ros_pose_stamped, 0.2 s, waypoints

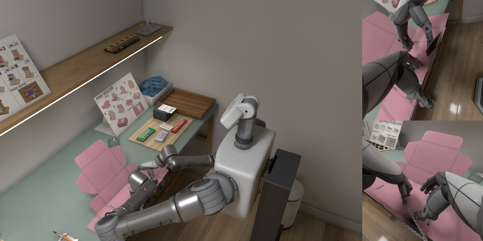R 570 -54 871, 0 43 -90, 98 18 9, 62, tips 12 12 134, 25 91 136, 7 90 136, -11 91 132. L 520 45 852, -17 15 -97, -73 65 23, 104, tips 9 10 133, 25 -112 135, 5 -114 134, -12 -114 131. Base. Camera -159 971 2171, 36 -73 -58, -89 -46 2
right_pose: {position: {x: 0.5697, y: -0.0536, z: 0.8711}, orientation: {x: -0.616, y: -0.756, z: -0.173, w: 0.138}}
right_gripper: {position: 0.0621}
right_thumb: {thumb_x: 0.0123, thumb_y: 0.0123, thumb_z: 0.1342}
right_index: {index_x: 0.0251, index_y: 0.0906, index_z: 0.1356}
right_middle: {middle_x: 0.0066, middle_y: 0.0905, middle_z: 0.1357}
right_ring: {ring_x: -0.0113, ring_y: 0.0911, ring_z: 0.1316}
left_pose: {position: {x: 0.5200, y: 0.0450, z: 0.8517}, orientation: {x: 0.406, y: -0.906, z: -0.107, w: 0.048}}
left_gripper: {position: 0.1037}
left_thumb: {thumb_x: 0.0088, thumb_y: 0.0097, thumb_z: 0.1329}
left_index: {index_x: 0.0246, index_y: -0.1115, index_z: 0.1350}
left_middle: {middle_x: 0.0048, middle_y: -0.1135, middle_z: 0.1338}
left_ring: {ring_x: -0.0115, ring_y: -0.1137, ring_z: 0.1313}
base: {forward: 0.0000, left: 0.0000, turn_left: 0.000}

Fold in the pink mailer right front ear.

right_pose: {position: {x: 0.5707, y: -0.0546, z: 0.8695}, orientation: {x: -0.616, y: -0.755, z: -0.173, w: 0.140}}
right_gripper: {position: 0.0630}
right_thumb: {thumb_x: 0.0118, thumb_y: 0.0112, thumb_z: 0.1344}
right_index: {index_x: 0.0248, index_y: 0.0904, index_z: 0.1355}
right_middle: {middle_x: 0.0066, middle_y: 0.0906, middle_z: 0.1357}
right_ring: {ring_x: -0.0113, ring_y: 0.0908, ring_z: 0.1315}
left_pose: {position: {x: 0.5194, y: 0.0470, z: 0.8468}, orientation: {x: 0.407, y: -0.904, z: -0.119, w: 0.055}}
left_gripper: {position: 0.0938}
left_thumb: {thumb_x: 0.0098, thumb_y: -0.0004, thumb_z: 0.1359}
left_index: {index_x: 0.0241, index_y: -0.1117, index_z: 0.1348}
left_middle: {middle_x: 0.0079, middle_y: -0.1074, middle_z: 0.1378}
base: {forward: 0.0001, left: 0.0001, turn_left: 0.000}
